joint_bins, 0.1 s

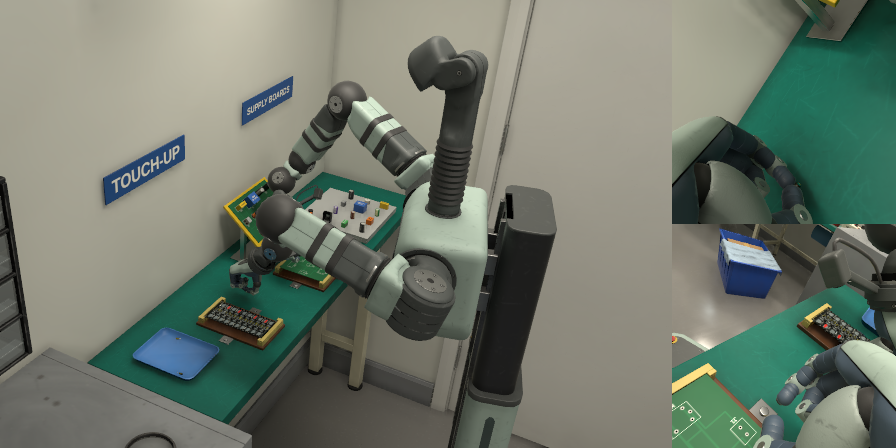R joints 127 25 -15 99 -40 -54 -81, 374 -265 59, -40 2 -92, 6 100 0, 4, tips 14 27 91, 15 51 92, 5 37 62, -8 34 55. L joints 106 -16 56 84 46 18 -12, 474 -149 16, -1 0 -100, -91 42 1, 0, tips 15 -32 91, 16 -44 92, 5 -36 57, -8 -35 50. Torso joints 689. Base. Camera 89 1257 1049, 11 -86 -49, -98 -18 8

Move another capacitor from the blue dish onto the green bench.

127 128 128 128 128 128 128 14 128 128 128 128 128 128 128 128 128 128 128 128 123 128 131 124 131 130 125 0 128 128 128 128 128 128 128 128 128 128 128 128 129 128 128 128
